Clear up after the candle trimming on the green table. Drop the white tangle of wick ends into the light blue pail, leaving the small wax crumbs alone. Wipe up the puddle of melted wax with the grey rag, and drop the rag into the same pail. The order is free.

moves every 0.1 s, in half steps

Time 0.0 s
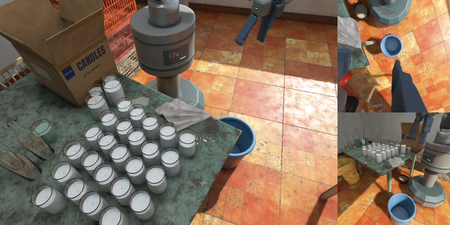C551 R580614422500600500591500541090e523495474

R498498502500500500470
R494502492500506500500
R486508478498518500500
R477518458494532499500
R468526444492544498500
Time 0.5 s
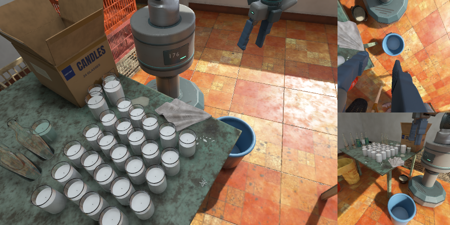C551 R577617416500600497597500525060e523496472

R462532432490552500500
R459534427490556500500
R459534427488556497500
R457534427488556497500
R457534427488556497500
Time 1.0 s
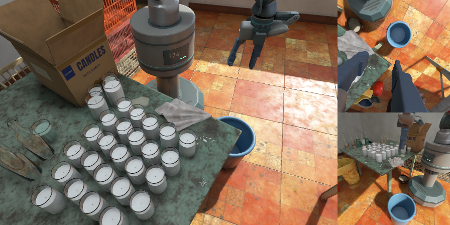C551 R568626399499600490598499480060e523500462

R457534425486556497500
R460534423486556497500
R457534425486556497500
R458536423486556497500
R456536422485556495500
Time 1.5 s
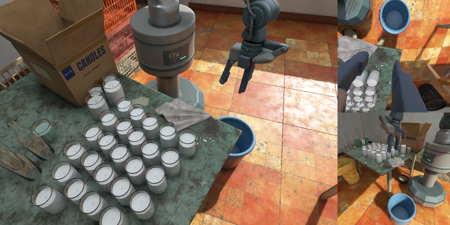C551 R556637376494598481572491431060e524508449

R456536420485556495500
R456538422485554495500
R456538420485554495500
R456538420483554494500
R455536418481554494500
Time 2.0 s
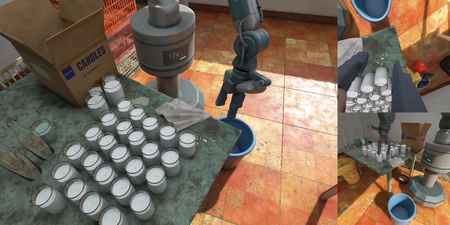C551 R545646357488596474534479408060e523519436

R455538418481554494500
R453538416481554492500
R451540415484554490500
R453540416486550489500
R455542418490546490500
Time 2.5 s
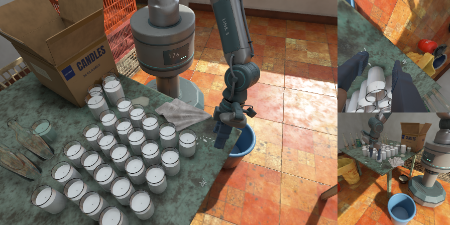C551 R533657335482593468486466407060e520534422

R455540424494538488500
R460536432501532488500
R463534438505526487500
R464534441507522485500
R467530447507518487500
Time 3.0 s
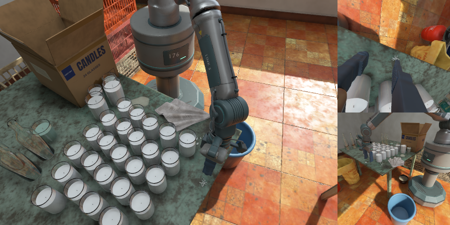C551 R522668317484596476456471415060e513555410

R475524457508514490500
R485514474506508493500
hold
hold
hold
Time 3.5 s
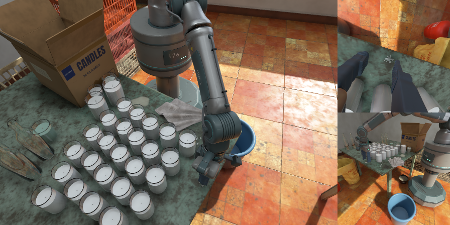C551 R518672310488597481449478417060e509567406

hold
hold
hold
R501494504
hold
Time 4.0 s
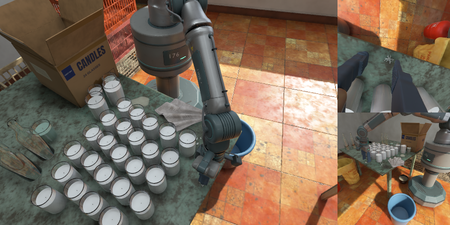C551 R518672310488597481449477417060e509567407

hold
hold
R499496504500500500460
R499496504500500500460
R500496502500500500460
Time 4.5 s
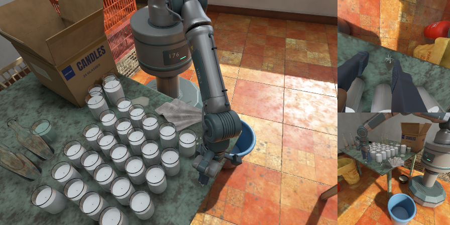C551 R518671311488597481449478417054e509566407

hold
R502498502498500500460
R502496502498500500479
hold
R500496502
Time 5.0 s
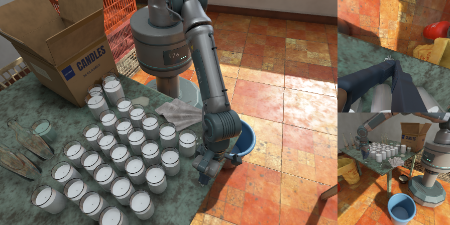C551 R518671311488597480449477417000e509566407

R498500502
R492510490
R488520479
R487530475
R490532479500498500500
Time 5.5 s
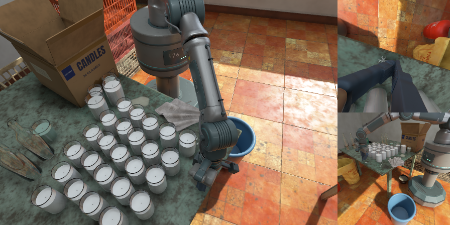C551 R516677306488597481449478417000e508575405

R496532491
R501524504
R510512519
R518502531
R525502543
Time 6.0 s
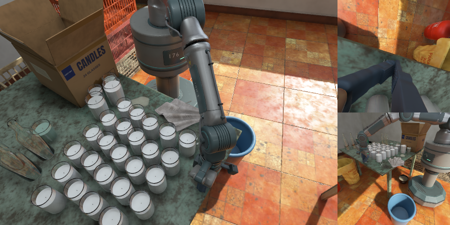C551 R517681308488597480449477417000e509577405

R528502549502502498500
R534502559505502497500
R537502564505502495500
R540502568507502495500
R540502568507504495500
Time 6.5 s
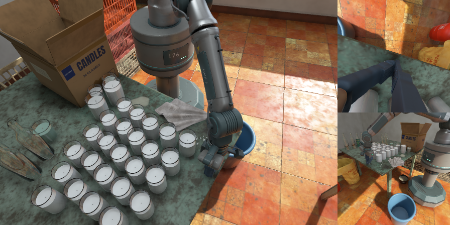C551 R526681322490598483448481417000e513564408

R540502568507504495500
R538502568507502495500
R538502566507502495500
R538502566507502495500
R536502566507502497500
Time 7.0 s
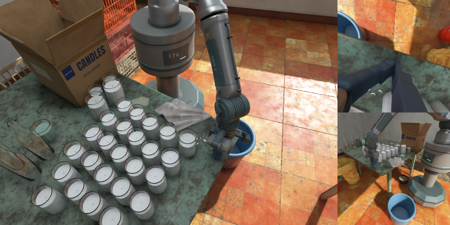C551 R535681338493599488446487417000e518554412

R538502566505502497500
R537500564505502495500
R538500566507500495500
R537500564507500497500
R536500559507500497500
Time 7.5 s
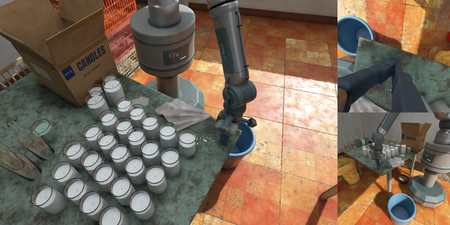C551 R544681352495600492445491417000e524547417

R527500551507500497500
R522498540505500497500
R512498519
R505498507
hold
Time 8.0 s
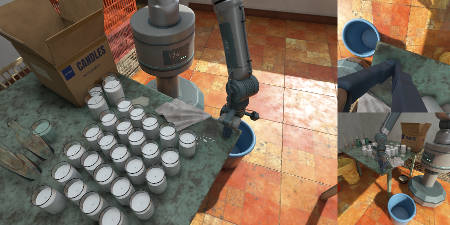C551 R549681360497600495445494417000e527544420

hold
hold
R498484500
R498472500
R498462498
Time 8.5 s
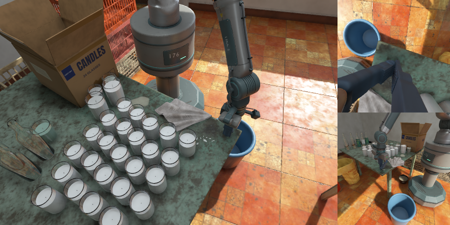C551 R549678360497600495445495417000e526542420

R498464498500500498500
R500474498500500490500
R504486501497502479513
R506492501492504472500
R508490502487504466525
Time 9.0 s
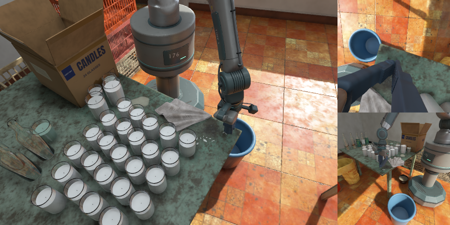C551 R550673360513599492443500418008e521537422

R508488500480504471500
R504490499476506480519
R502490500473506492500
R498492500473506500513
R498494502475504511500
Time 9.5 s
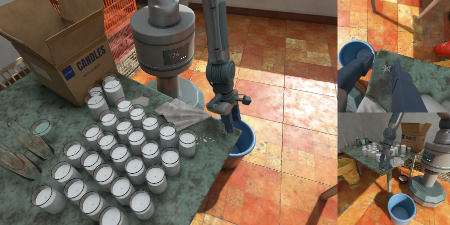C551 R551671359523593472440491421049e519530425

R498496502478502518513
R500496500482502516500
R498498502490502516500
R495500505495502515500
R494500507496502516500
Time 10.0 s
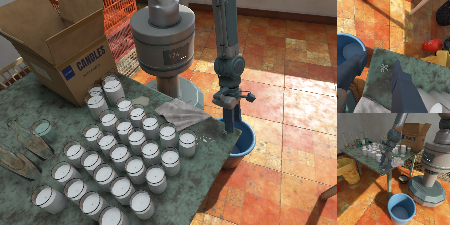C551 R550671359508591459441471425062e525530428

R497498505498502520513
R497500505498504526500
R495502505503506531506
R494502507509506531500
R496502509515508524500
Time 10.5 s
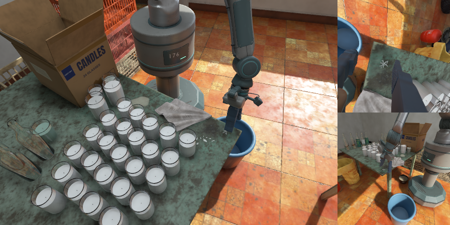C551 R549672360484591462447460426080e533533430

R498502510515508516500
R498502508513504507500
R499498504505502503500
hold
hold
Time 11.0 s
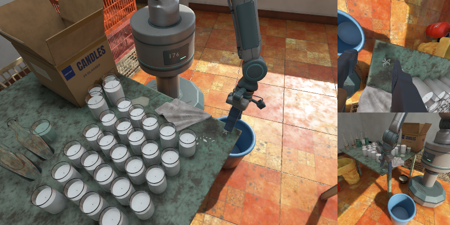C551 R549672361478593469446462425080e535536429

hold
hold
hold
R498498500
R496498499
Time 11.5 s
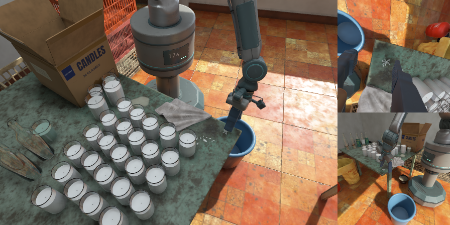C551 R549672361478593469446462425080e535536429

hold
hold
hold
R490514498
R481530494
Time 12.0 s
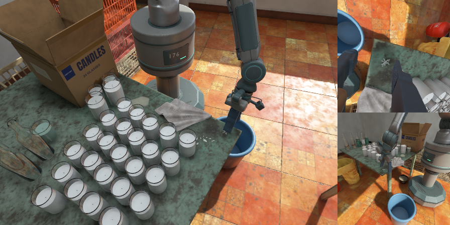C551 R548673360478592469446462425080e535536428

R479540493
R486534497
R498526508498500502500
R509514516493500505461
R517506526490500506500
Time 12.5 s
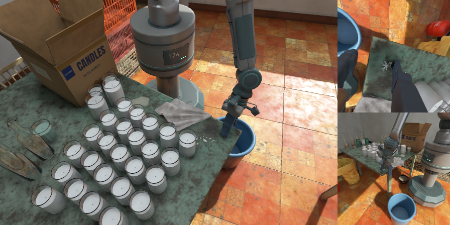C551 R546681361476591466447458426080e536542426

R523504536488500508460
R524504538490498508500
R521504535492498506460
R511504523497500503478
hold
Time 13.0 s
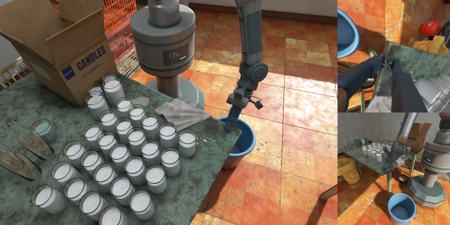C551 R551681366471586458450449430027e544542430

hold
hold
hold
R500504508502498498490
R503502513
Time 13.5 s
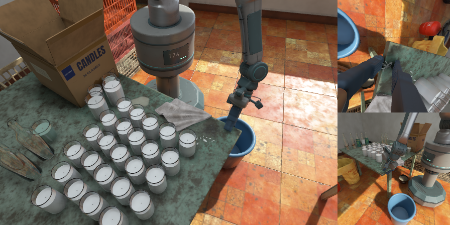C551 R551681367471586458450448430026e544542431

R506500518
R505500515504500499476
R502498509
R498484502
R496466499500500500500
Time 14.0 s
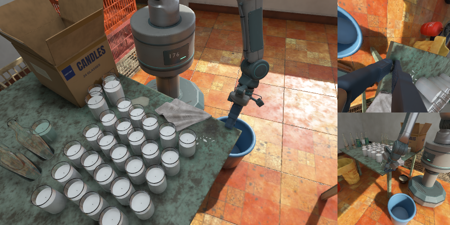C551 R552680369471587459450450429006e544541432

R490450488496500501500
R484446480495500503500
R481456477495502505500
R484466482495500505500
R490482490
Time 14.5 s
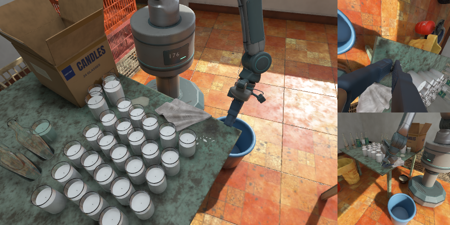C551 R549669364469584456451446431006e541534434

R495490497
R498498500
hold
R501498504
R504502511501490504500
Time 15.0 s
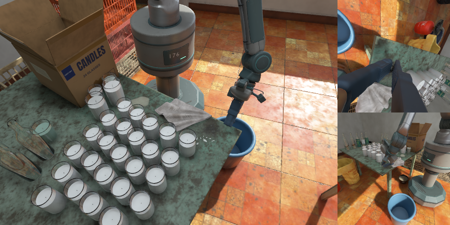C551 R549669364468584455452445431006e540534434

R510506519502478509500
R518512529501464515500
R524514538501456521500
R525516543503450523500
R525518543503448525500
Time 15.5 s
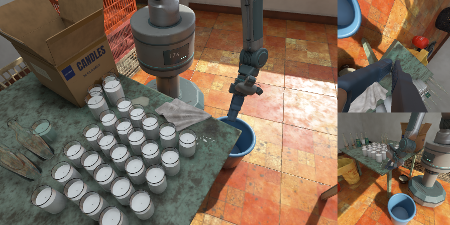C551 R554673373472580446490442419006e546535437

R527524545503448525500
R527528545500450527500
R527532545500450529500
R529534545500450529500
R528542547500450529500
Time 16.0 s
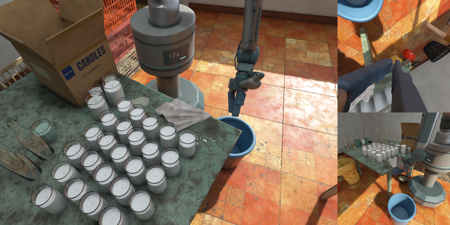C551 R562681384480573435542446426006e557541443

R528548547497452530500
R528560547497452530500
R530568548495452530500
R528582547495454530500
R528592547494458527500
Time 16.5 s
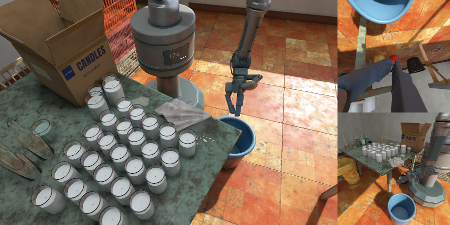C551 R570700397489566426581462455006e570560449

R525598543495464523500
R522602538496470520500
R518604531497476514500
R514606528498482510500
R513604523497488505500
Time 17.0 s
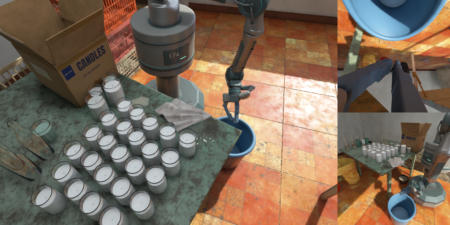C551 R576728405496562422593474475006e579591456

R510598521497492503500
R507576514500494502500
R504552509
R503524505
R500506502500498500500
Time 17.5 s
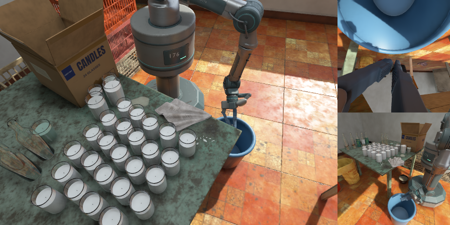C551 R578744408498561421595476479006e578610460

hold
hold
hold
hold
hold
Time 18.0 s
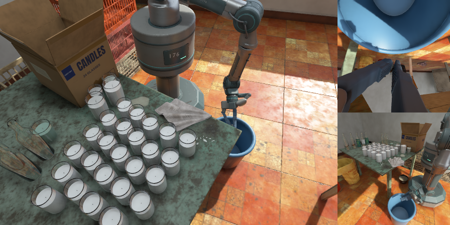C551 R578744408499561421595476480006e578610460

hold
hold
R500496500500500498540
R500496500500500498540
R500498500500500500540
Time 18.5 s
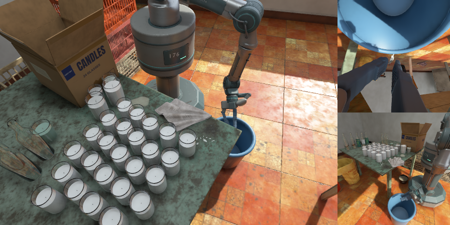C551 R578743408499562421595475479027e578609460

R500498500500500500540
R500498500500500500520
hold
hold
hold
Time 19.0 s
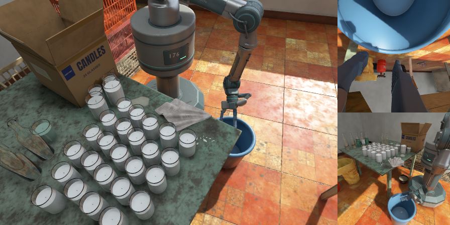C551 R578744408499562421595476479061e578610460

hold
hold
R492478498500502500500
R484454496500504500500
R479428493502508500500
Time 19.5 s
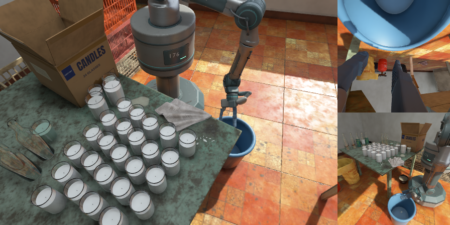C551 R576738407497562421594476478061e578605459

R473412492502510502500
R470400489502512502500
R465398490502512502500
R463396490502512502500
R463396490502514502500
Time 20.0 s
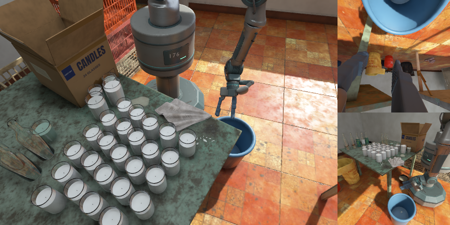C551 R568712405489564424592478468061e578580454

R460398487502516502500
R452400485499518504500
R444404483499522504500
R438410482501524504500
R433414481502528502500
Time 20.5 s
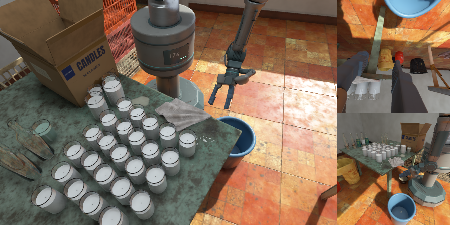C551 R554688401474564428586481452061e570554451

R425420479501530504500
R419428478501534504500
R413434476501536504500
R407442475499540504500
R403448474499540506500
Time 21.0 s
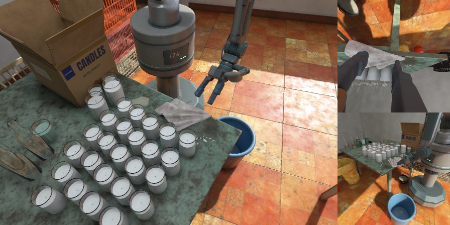C551 R532671395451564441567484427061e555537444

R401456474499542506500
R399464473499544506500
R401472476499542506500
R409476477499538506500
R428482482499530506500
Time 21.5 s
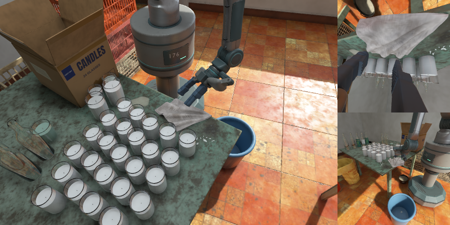C551 R509664389432562461540486409061e540532434

R452488487499522504500
R474494496
hold
hold
hold
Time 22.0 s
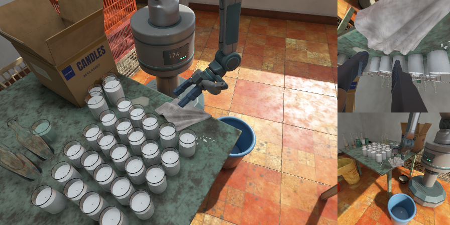C551 R502662387427561467531486406061e535532431

R500498500
hold
R493508496
R482526490
R472542486
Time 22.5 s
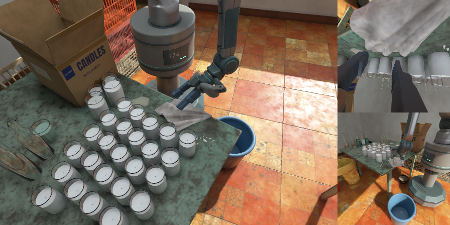C551 R500666386427560467531486406061e535535429

R469552485
R472550486
R479542491
R489528495500500500479
R494514499
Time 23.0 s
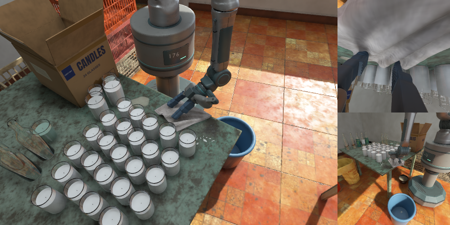C551 R495677383427560468531486406061e533545422

R498504502498500500460
R500506500
R500504502494502499473
R500502502495504497500
R500504502
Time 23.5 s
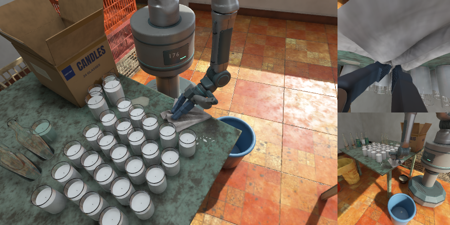C551 R495678383427560467529483406007e533547422

hold
hold
hold
R496492499
R489474495502498500500
